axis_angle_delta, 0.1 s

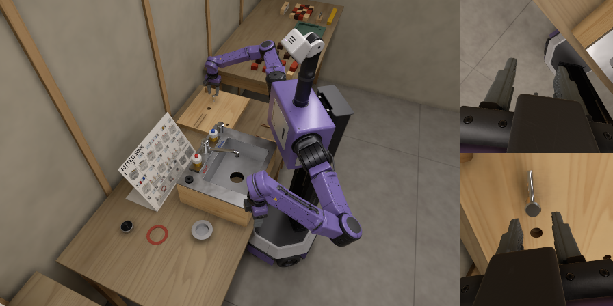R 335 -633 112, 0 0 -100, -88 47 0, 40. L 340 399 327, 0 0 -100, 0 -100 0, 51. Base. Camera 540 917 1323, -13 -64 -76, -98 20 0

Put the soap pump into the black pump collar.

right position: 0.0 -0.2 -0.2; rotation: 0.00 0.01 -1.00 1.3
left position: 0.0 0.0 0.0
base: 0.0 0.0 0.0
